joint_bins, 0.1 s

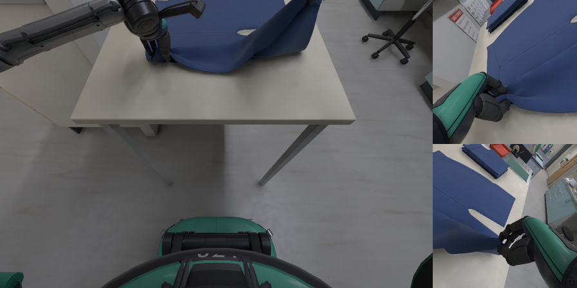R joints 120 53 -92 98 75 -74 48, 618 -205 163, -1 0 -100, 100 0 -1, 1, tips 18 42 123, 27 57 125, 5 59 125, -13 52 122, -28 53 110. L joints 89 42 -79 103 41 -81 73, 615 141 15, 5 2 -100, -98 -20 -5, 0, tips 16 -46 121, 22 -59 124, 4 -58 124, -12 -58 122, -28 -60 109. Torso joints 157. Base. Head 0 50. Camera 175 0 354, 44 0 -90, 0 -100 0

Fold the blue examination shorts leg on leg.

128 128 128 128 128 128 128 0 128 128 128 128 128 128 128 128 128 128 128 128 128 128 128 128 128 128 127 128 128 127 0 128 128 128 128 128 128 128 129 127 128 128 128 128 128 128 128 128 128 128 128 128
